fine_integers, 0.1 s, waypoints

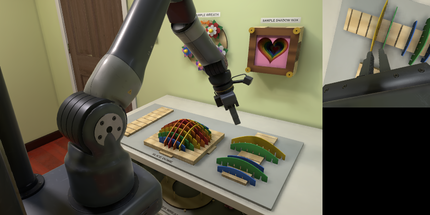R 585 -95 132, 21 -31 -93, -82 -57 1, 14. Base. Camera -180 -404 518, 69 61 -38, 64 -76 -5
58450,-9527,13239,25841,-13467,4973,1437,0,0,0

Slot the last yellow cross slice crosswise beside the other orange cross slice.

59594,-12817,12255,23906,-16158,4612,1437,0,24,0
